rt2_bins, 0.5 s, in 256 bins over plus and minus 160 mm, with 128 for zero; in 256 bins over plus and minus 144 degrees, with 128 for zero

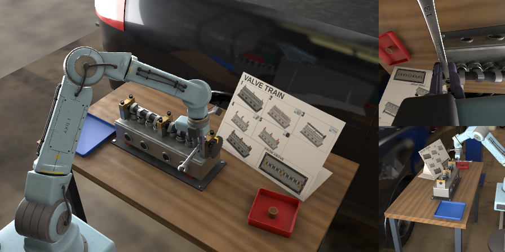R 538 -175 191, -2 -11 -99, -8 99 -10, 12. Base. Camera -224 -666 1030, 63 44 -64, 57 -82 0

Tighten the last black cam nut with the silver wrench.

0 134 152 128 128 128 98 255 128 128 128
